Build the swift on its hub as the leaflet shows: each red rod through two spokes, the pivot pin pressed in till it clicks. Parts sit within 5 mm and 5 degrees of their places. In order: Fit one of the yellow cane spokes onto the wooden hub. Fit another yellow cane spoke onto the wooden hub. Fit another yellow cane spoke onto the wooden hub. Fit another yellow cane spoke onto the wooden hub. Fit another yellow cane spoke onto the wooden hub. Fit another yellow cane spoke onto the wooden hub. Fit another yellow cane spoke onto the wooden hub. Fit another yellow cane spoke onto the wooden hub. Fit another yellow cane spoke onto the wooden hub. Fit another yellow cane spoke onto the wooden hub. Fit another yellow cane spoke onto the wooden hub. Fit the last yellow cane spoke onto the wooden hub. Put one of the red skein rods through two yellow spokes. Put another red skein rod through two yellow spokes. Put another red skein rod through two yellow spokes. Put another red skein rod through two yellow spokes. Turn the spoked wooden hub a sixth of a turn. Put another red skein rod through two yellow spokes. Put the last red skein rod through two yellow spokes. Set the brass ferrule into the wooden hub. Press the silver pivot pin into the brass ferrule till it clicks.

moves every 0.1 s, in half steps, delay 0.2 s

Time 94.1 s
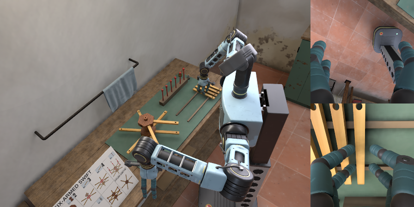C547 R557834586500600500436500423023t519481631i519520631m481519631r481480631e602718574 L473729363500600500518500598112t519566631i519434631m481434631r481566631e543689337

R500530497t500504500i500496500m500495500r500505500
R497522495
R496516492t500504500i500496500
R498510493t500504499i500493498m500493498r500507498
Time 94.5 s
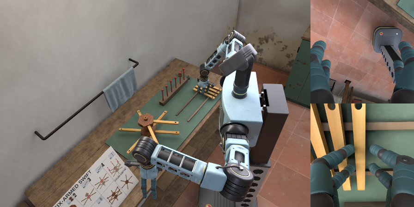C547 R557839587500600499435499424022t519481631i519519631m481519631r481481631e600721575 L473729363500600500518500598112t519566631i519434631m481434631r481566631e543689337

R499502494t500513494i500480491m500479490r500521490
R498482496t500521489i500469482m500468481r500532481
R497460495500498500500r500532481
R490434490500496500500t500520489i500469481m500468480r500532480
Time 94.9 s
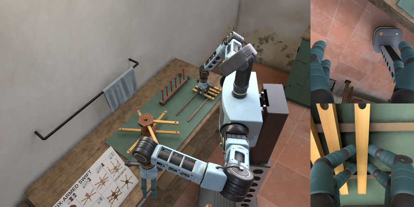C547 R557841586500600500435499424013t519485630i519515630m481514631r481485631e599722575 L473729363500600500518500598112t519566631i519434631m481434631r481566631e543689337

R478418482500490500500t500521489i500468480m500467479r500533480
R457420467500476500500
R434430454500464500500
R419442447500454500500
